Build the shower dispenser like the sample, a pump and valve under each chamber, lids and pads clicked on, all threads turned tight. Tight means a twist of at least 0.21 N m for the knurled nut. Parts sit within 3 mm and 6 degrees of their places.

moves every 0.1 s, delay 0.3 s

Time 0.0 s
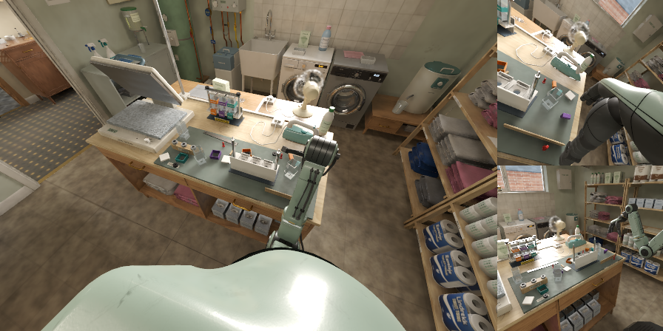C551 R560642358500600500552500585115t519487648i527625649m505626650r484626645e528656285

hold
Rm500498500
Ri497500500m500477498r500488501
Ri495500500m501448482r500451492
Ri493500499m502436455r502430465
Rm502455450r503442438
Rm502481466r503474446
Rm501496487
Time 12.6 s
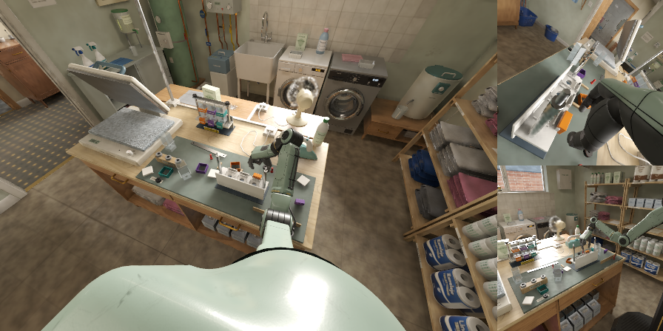C551 R514678387500600499408500538033t520521649i520592650m508552589r486548579e524645302

R500478500e500480500
R500481500e500480500
R500481500e500480500
R500481500e500480500
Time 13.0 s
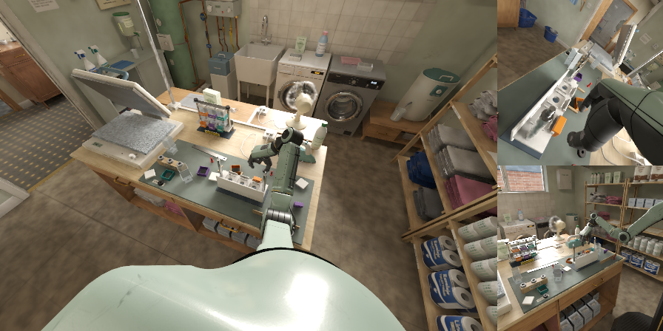C551 R514677388500600499408500538033t520521649i520592650m508552589r486548579e524645302

R500480499e500480500
R500481499e500480499
R500485500e499480499
Re499488499
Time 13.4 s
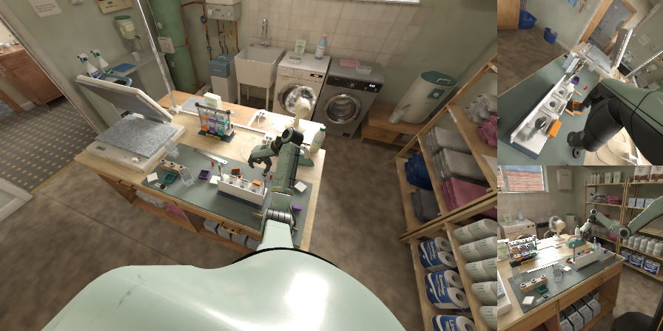C551 R514677387500600499408500538033t520521649i520592650m508552589r486548579e524646302

R500499500
hold
hold
hold
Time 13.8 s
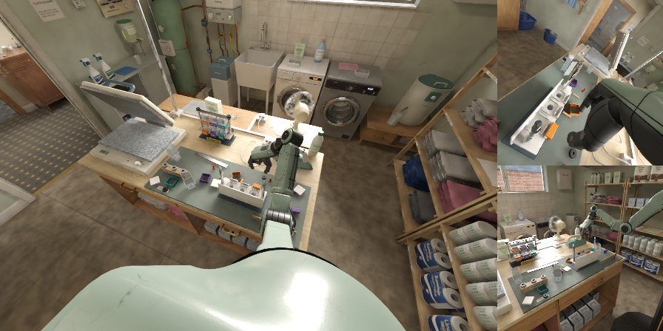C551 R514679387500600499408500538033t520521649i520592650m508552589r486548579e524647302

R504493492505499498500t500499500i500502500
R508488483511499497500t500495500i500505500
R512487475515498496500t500492500i500508500
R515487471517498496500t500493500
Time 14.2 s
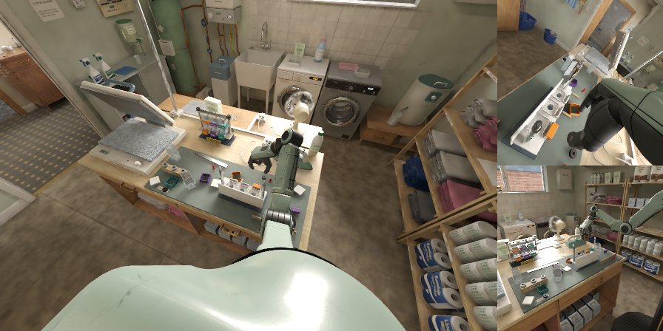C551 R514679387500600499408500538033t520521649i520592650m508552589r486548579e524646302

R519485466518497495500
R523483461518497494500
R528488460513496495500
R534498461506496497500
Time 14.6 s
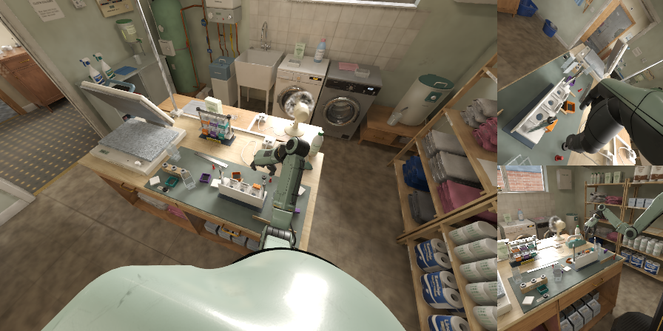C551 R520672377506597524406497535044t520513649i520599650m508552589r486548579e523658283

R538514466500496498500
R539531475499496498500
R539542483497496498500
R539544489495496499500
